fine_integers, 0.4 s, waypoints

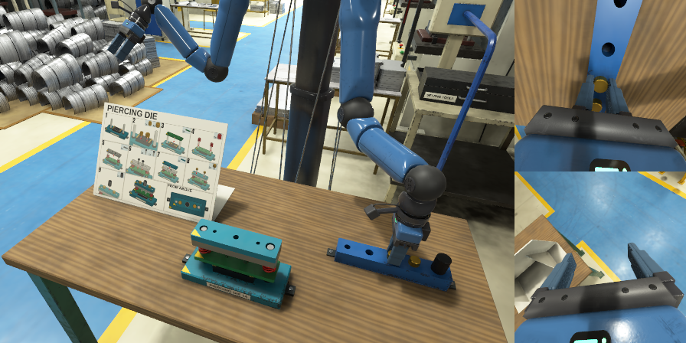R 403 -530 353, 70 -16 -69, -23 -97 0, 94. L 346 554 54, 0 0 -100, -92 -39 0, 25. Base. Camera 960 608 650, -63 -52 -57, -65 76 3
40310,-52981,35302,27962,-3199,11869,9400,34558,55406,5445,-26179,17331,-25,2498,0,0,0

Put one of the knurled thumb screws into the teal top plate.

40339,-52982,35269,27963,-3199,11866,9400,34589,55411,6063,-26238,17369,-85,0,-1,-5,-1
